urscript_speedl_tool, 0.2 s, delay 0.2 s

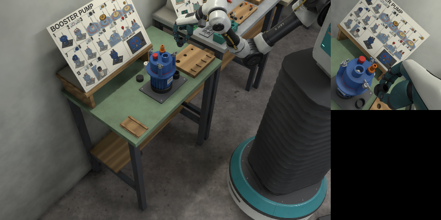R 65 864 1095, -13 99 1, -91 -13 40, 11, tips 15 33 124, 24 60 125, 6 59 125, -10 42 56, -22 42 51. Base. Camera 1898, 0 77 63, 100 0 0

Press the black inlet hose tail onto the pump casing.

speedl(in_tool([0.100, 0.063, 0.035, 0.18, -0.07, 0.00]), a=5)
rq_move(255)
set_thumb([0.000, 0.000, 0.000])
set_index([0.000, 0.000, 0.000])
set_middle([0.000, 0.000, 0.000])
set_ring([0.000, 0.000, 0.000])
set_little([0.000, 0.000, 0.000])
set_base([0.000, 0.000, 0.00])
